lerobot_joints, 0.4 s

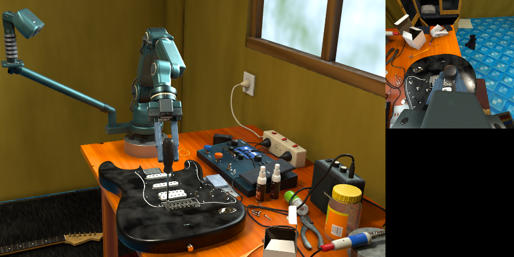R joints 4 27 87 -13 27 19, 455 -95 893, 63 -14 -76, -23 -97 -1, 26. Camera 1474 -485 1359, -86 38 -34, 40 92 3
{"j1.pos": 4.0, "j2.pos": 26.6, "j3.pos": 86.9, "j4.pos": -12.5, "j5.pos": 27.1, "j6.pos": 18.6, "grip.pos": 32}

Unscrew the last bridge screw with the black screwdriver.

{"j1.pos": 13.8, "j2.pos": 31.4, "j3.pos": 73.3, "j4.pos": 21.1, "j5.pos": 40.1, "j6.pos": -33.6, "grip.pos": 0}
